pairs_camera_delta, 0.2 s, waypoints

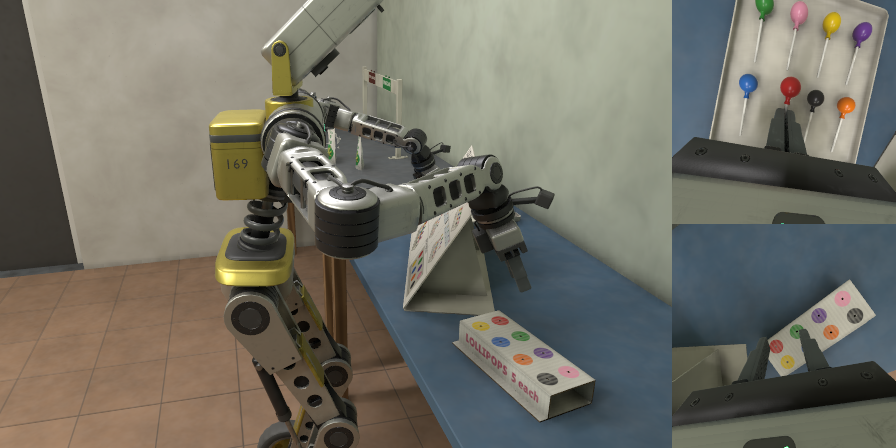R 324 94 979, 43 84 34, -3 39 -92, 42. L 325 -78 1721, 44 80 41, 21 35 -91, 2. Base. Camera 610, -2 -93 -36

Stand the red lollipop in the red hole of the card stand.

R: position x=+14 y=-27 z=+13 rotation rx=+2.3 ry=+0.9 rz=+3.0 | L: position x=+11 y=-37 z=-36 rotation rx=-0.1 ry=+2.3 rz=-0.3 grip=-2 | base forward=+0 left=+0 turn_left=+0.0
